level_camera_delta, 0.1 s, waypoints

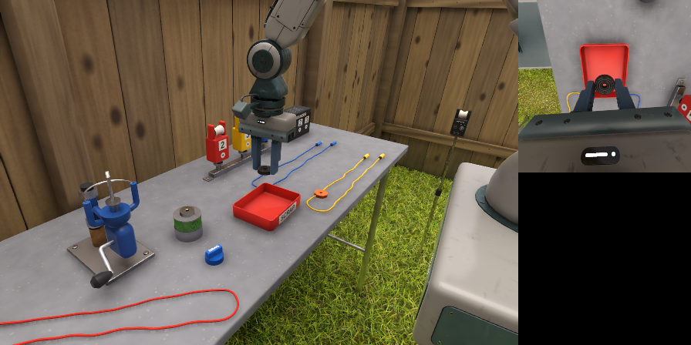R 21 304 638, 0 100 0, -87 0 50, 32. Camera 1181, 1 45 89, 100 -2 0

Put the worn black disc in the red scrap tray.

R513563507500500500468
